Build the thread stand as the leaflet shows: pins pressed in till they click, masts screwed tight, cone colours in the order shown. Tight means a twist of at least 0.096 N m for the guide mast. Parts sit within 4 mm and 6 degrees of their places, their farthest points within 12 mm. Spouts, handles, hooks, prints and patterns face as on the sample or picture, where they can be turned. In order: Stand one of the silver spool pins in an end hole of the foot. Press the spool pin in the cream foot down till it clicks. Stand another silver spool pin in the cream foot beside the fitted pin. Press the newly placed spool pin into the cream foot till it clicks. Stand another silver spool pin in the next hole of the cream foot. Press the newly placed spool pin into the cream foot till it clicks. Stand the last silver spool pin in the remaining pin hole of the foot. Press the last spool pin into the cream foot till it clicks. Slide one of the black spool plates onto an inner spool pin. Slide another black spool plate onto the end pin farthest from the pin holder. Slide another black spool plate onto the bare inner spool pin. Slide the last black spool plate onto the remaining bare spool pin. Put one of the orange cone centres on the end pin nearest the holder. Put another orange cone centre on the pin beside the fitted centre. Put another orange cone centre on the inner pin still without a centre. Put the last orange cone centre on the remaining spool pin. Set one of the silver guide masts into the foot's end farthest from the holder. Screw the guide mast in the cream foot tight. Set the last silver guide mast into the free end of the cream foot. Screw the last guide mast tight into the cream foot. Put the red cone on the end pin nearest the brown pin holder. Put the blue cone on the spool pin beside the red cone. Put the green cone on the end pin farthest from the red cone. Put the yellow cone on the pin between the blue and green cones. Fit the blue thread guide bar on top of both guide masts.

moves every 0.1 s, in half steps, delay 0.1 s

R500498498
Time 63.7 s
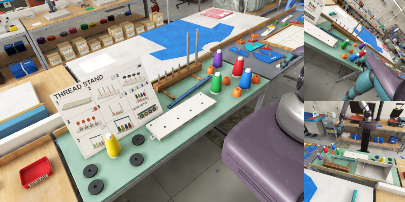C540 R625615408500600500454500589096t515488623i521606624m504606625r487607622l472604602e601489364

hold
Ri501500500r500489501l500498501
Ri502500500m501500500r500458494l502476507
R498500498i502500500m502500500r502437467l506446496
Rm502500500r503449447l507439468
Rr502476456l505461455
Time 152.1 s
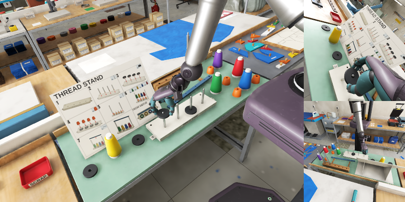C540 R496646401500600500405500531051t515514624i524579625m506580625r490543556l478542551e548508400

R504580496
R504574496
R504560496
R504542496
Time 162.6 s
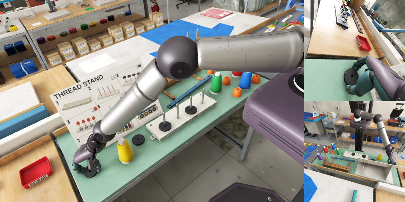C540 R419669353500600500400500503052t515512625i524579626m506579625r490540566l478539559e509555350

Rr500500497l501501497
Rt501514499i500492500m500493499r500500497
Ri500492499r500500497l500500498
Rr500500497l500500498
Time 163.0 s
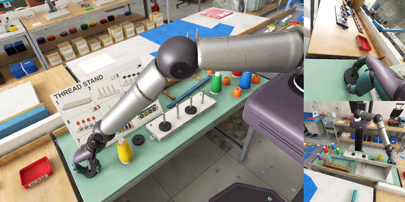C540 R419669353500600500400500503050t515513624i524578625m506578625r490540562l479540556e509555350

hold
Ri499493499r500501497l500501498
hold
R506492498
R506476498r499501498l500501498
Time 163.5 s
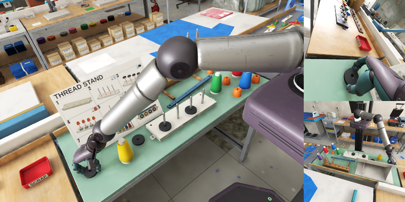C540 R419669353500600500400500503050t515513625i524578625m506578625r490541558l479541553e509555350

R508446502
R511414513
R526396530500502502500r500502499l500500499
R545394551500504500500
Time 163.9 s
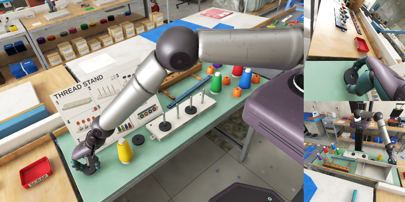C540 R420662354500600500400500503050t515513625i524578625m506578625r490541556l478542552e510548350

R564410572500506500500
R577434588500508500500
R587454597498510500500
R593466599498510500500
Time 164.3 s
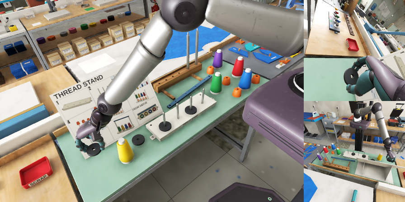C540 R429646365499600500400499507050t515513625i524578625m506578625r490543556l478542551e516528360

R599470596500510498500
R603472590500508498500
R607472584500510498500
R610472580500510500500
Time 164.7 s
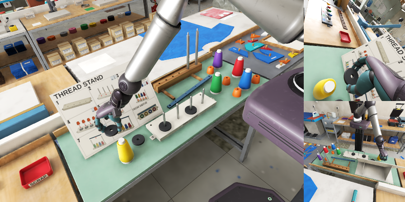C540 R445641382500600500401500513050t515513625i524578625m506578625r490543556l478542551e525518377

R614472577500510500500e583458587
R618472571500510500500
R623472565500510500500
R625472557500510500500
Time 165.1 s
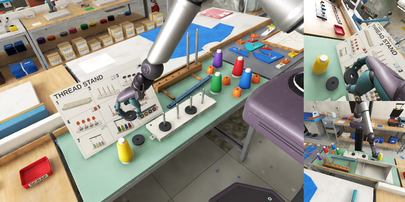C540 R464636396499600500402499519050t515513625i524578625m506578625r490543556l478542551e540510393

R627472549500508500500
R630472545498508498500
R632474540498510498500
R632474538500510500500
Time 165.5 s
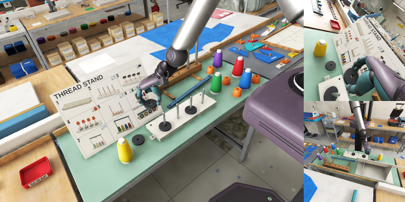C540 R486632405499600500403499524050t515513625i524578625m506578625r490543556l478542551e558503403

R622492531500510500500
R603524526
R571550518498504500500
R539556510
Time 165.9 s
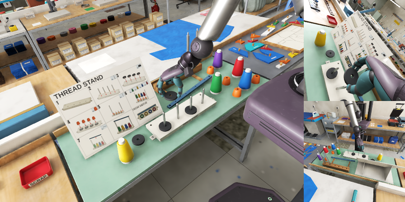C540 R507630411499600500404499530050t515513625i524578625m506578625r490543556l478542551e575500409

R516542503
R504522498
R502508498502500498500
hold
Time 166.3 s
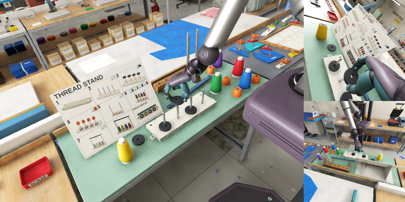C540 R512638413499600499405500530050t515513625i524578625m506578625r490543556l478542551e578507416

hold
hold
R500508500
R500520500
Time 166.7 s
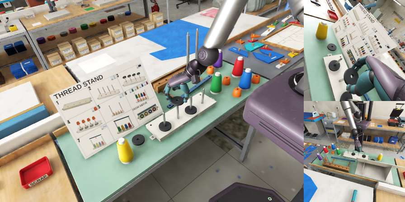C540 R512638412500600500405500530050t515513625i524578625m506578625r490543556l478542551e576507416

R502530500
R502536500
R504544498
R504554496e494558532
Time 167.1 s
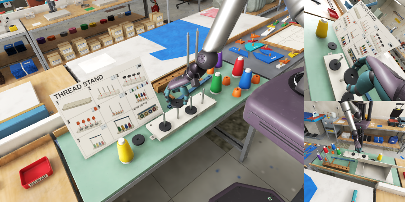C540 R512643413500600500405500530050t515513625i524578625m506578625r490543556l478542551e575511418

R504570496e492574538
R504580496e492586540
R504574496e488578531
R504560496e489562521
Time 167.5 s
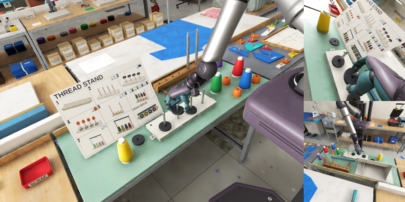C540 R512654412500600500405500530050t515513625i524578625m506578625r490543556l478542551e573523424

R502542498e493544514
R502530498e495532510
Re500520506
R502506500
